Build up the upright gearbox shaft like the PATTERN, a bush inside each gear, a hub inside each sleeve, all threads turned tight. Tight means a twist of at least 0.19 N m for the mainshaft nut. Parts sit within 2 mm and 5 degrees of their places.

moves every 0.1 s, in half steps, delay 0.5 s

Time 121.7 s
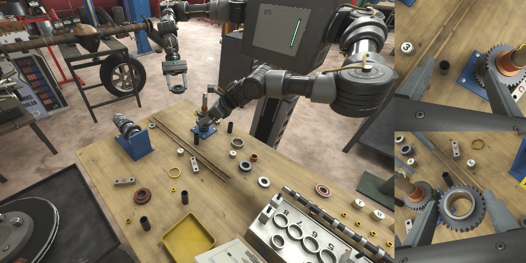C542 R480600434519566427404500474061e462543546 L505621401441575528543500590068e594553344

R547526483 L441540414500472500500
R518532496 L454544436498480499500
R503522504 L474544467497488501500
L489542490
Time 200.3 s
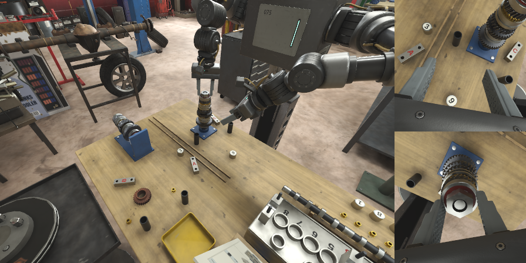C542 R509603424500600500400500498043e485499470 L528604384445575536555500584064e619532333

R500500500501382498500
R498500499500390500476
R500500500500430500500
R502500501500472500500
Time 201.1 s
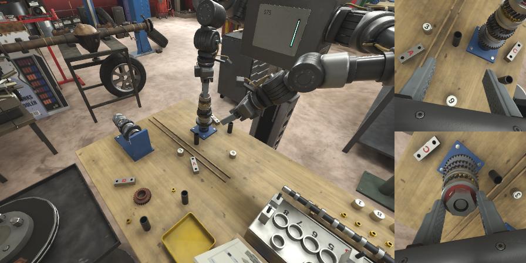C542 R509603424500600500514500401043e489493469 L528604384445575536555500584064e619532333

hold
R499500502502508501500
R499500502502546501500
R499500502500588500500
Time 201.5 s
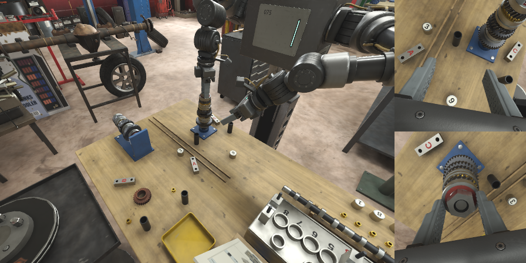C542 R509603424500600500519500402037e490493469 L528604384445575536555500584064e619532333

R499500502500606500500
R499500502500612500500
R499500502500612500500e489512503
R499500502500612500500
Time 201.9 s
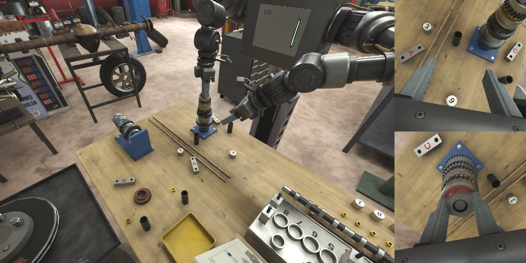C542 R509603423500600500517500402032e490493469 L528604384445575536555500584064e619532333

R499500502500612500500
R499500502500612500500
R499500502500612500500e489514503
R499500502500612500500
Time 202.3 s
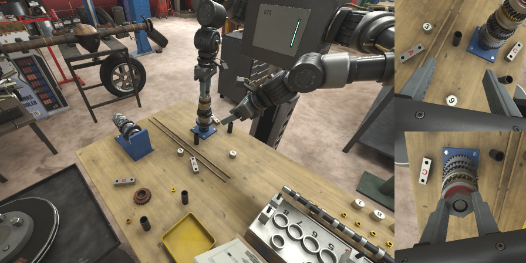C542 R509603424500600500441500420032e487497470 L528604384445575536555500584064e619532333

R499500502500612500500
R499500502500614500500
R499500502500614500500e492512503
R499500502499612502500
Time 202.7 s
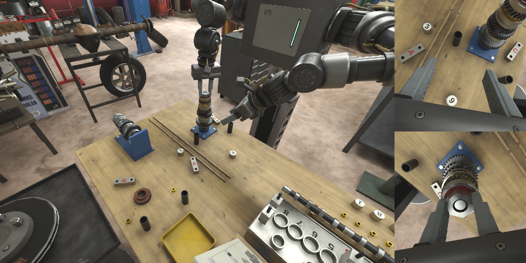C542 R509603424500600500401500488032e484500470 L528604384445575536555500584064e619532333

R499500502499612502500
R499500502500612500500
R499500502500612500500e496512500
R499500502499612502500
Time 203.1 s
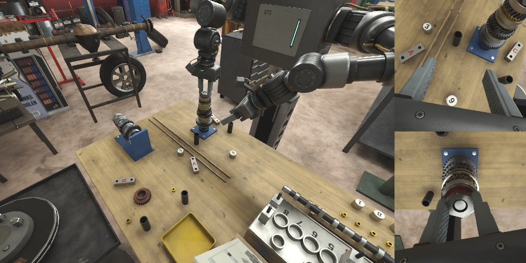C542 R509603424500600500423500564032e482504471 L528604384445575536555500584064e619532333

R499500502499612502500
R499500502500610500500
R499500502500612500500e496512500
R499500502499610502500
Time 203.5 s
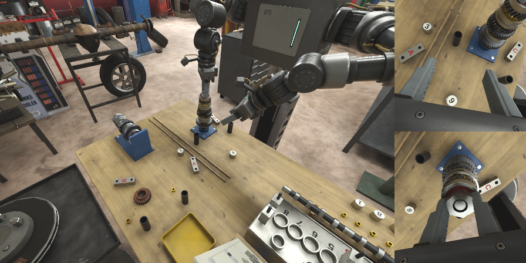C542 R509603424500600500484500599032e480507471 L528604384445575536555500584064e619532333

R499500502500600500500e505490498
R499500502500586500500
R499500502499570502500
R499500502500558500500
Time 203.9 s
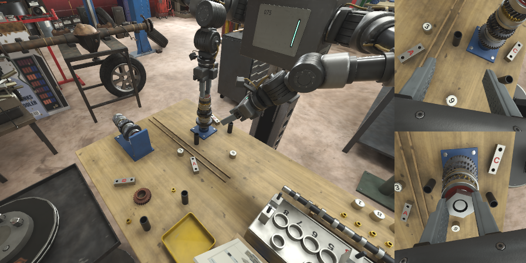C542 R509603424500600500561500579032e479510471 L528604384445575536555500584064e619532333

R499500502500544500500e500500500
R499500502500534500500
R499500502500520500500
hold
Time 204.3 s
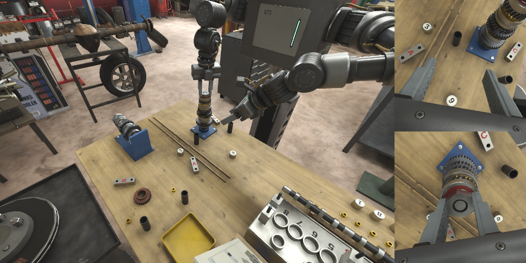C542 R509603424500600500599500513032e479510471 L528604384445575536555500584064e619532333

hold
R499500502500504500523
hold
hold
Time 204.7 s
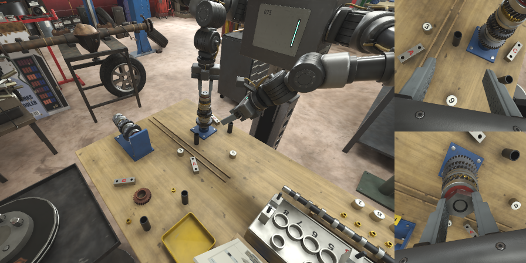C542 R509603424500600500599500484032e478511471 L528604384445575536555500584064e619532333

hold
hold
hold
R503498499
R500490500
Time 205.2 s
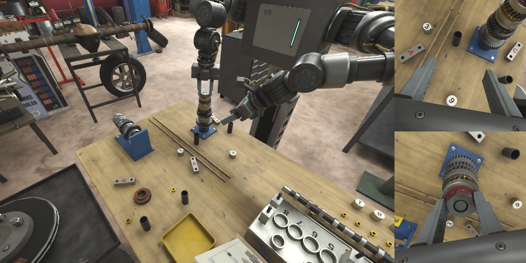C542 R509603424500600500599500483044e478511471 L528604384445575536555500584064e619532333

R496480503
R489466508
R478452511
R460442520e501440543
R444438530e499432558
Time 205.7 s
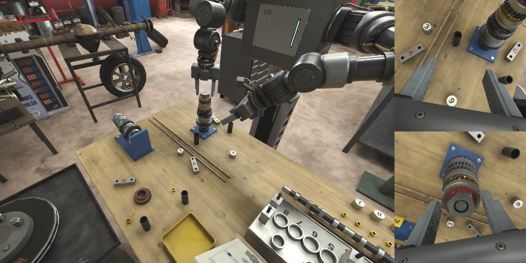C542 R509603424500600500598500482055e478511472 L528604384445575536555500584064e619532333

R432440537
R425446540
R435460534
R453474525
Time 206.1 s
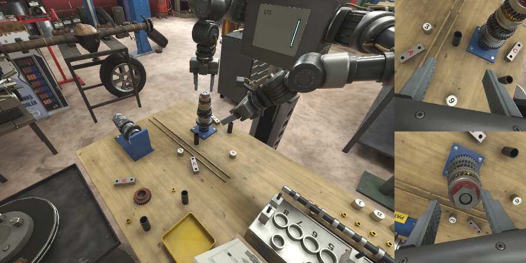C542 R507596425500600500598500482055e478507475 L528604384445575536555500584064e619532333

R478488513
hold
hold
hold
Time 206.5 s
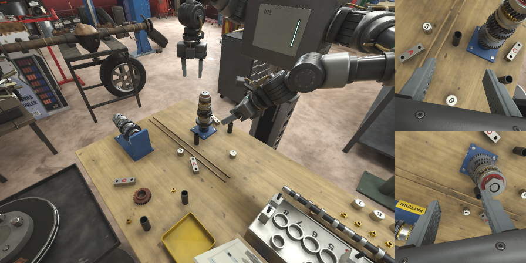C542 R493584432500600500598500482055e476496489 L528604384445575536555500584064e619532333

hold
hold
hold
hold
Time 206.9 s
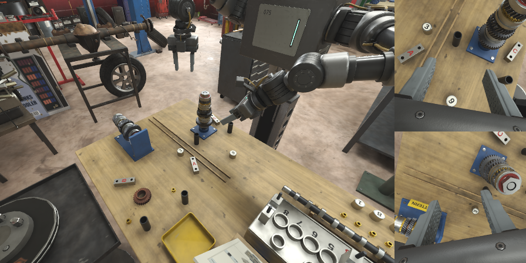C542 R487581436500600500598500482055e475494494 L528604384445575536555500584064e619532333

hold
hold
hold
hold
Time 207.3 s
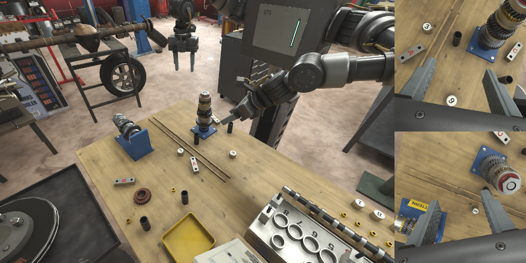C542 R487581435500600500598500482055e475494494 L528604384445575536555500584064e619532333

hold
hold
hold
hold
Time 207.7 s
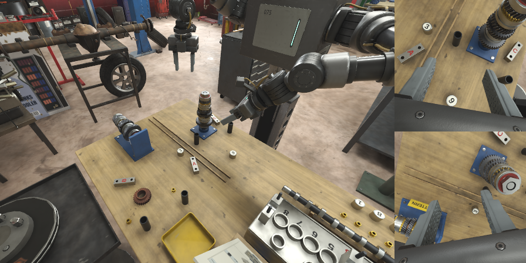C542 R487581435500600500598500482055e475494494 L528604384445575536555500584064e619532333

hold
hold
hold
hold
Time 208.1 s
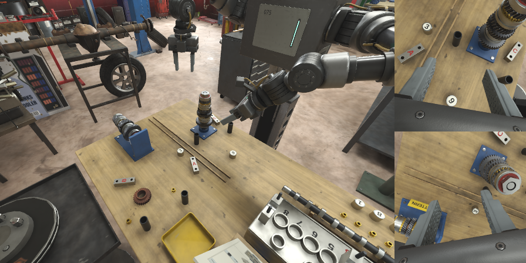C542 R487581435500600500598500482055e475494494 L528604384445575536555500584064e619532333

hold
hold
hold
hold
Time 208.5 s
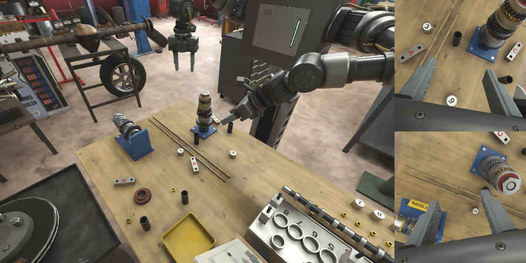C542 R487581435500600500598500482055e475494494 L528604384445575536555500584064e619532333

done
